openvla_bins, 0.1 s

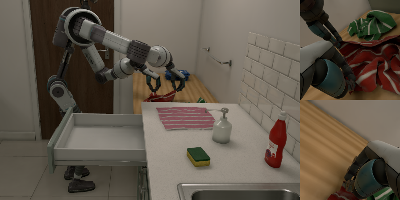R 195 -84 2100, -13 94 32, 99 11 8, 0, tips 22 52 152, 30 70 154, 6 69 153. L 27 -75 2108, 5 94 33, -100 3 6, 0, tips 22 -53 151, 30 -67 153, 6 -67 153. Base. Camera 1503, 5 -94 -33

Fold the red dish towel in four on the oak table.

129 130 122 128 130 129 0 128 128 128 128 128 128 128 128 128 129 130 123 128 130 129 0 128 128 128 128 128 128 128 128 128 127 128 130
